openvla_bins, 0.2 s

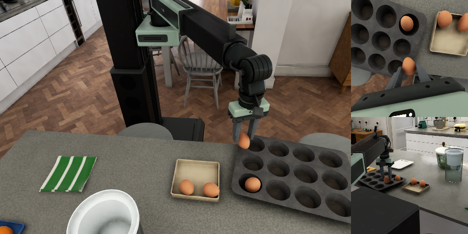R 229 67 758, 7 76 65, -98 19 -11, 41. Camera 1571, -7 -75 -65

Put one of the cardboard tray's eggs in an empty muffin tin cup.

151 119 136 129 126 126 89
